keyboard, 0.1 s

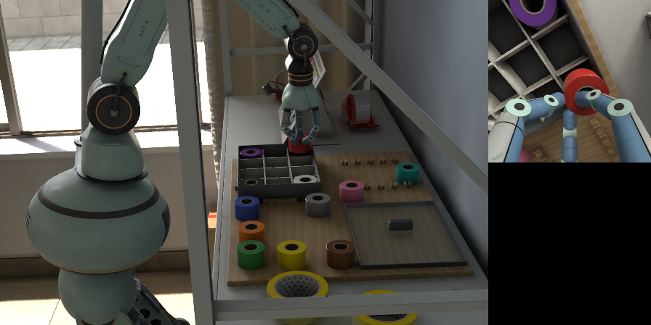R 108 643 1666, -2 100 8, 86 -3 51, 14, tips 0 -14 146, 14 8 147, -12 7 146. Base. Camera 736, -2 39 92, 100 5 0

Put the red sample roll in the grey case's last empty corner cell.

> d1 f5 x13 index -2 -1 -2 middle 0 2 0
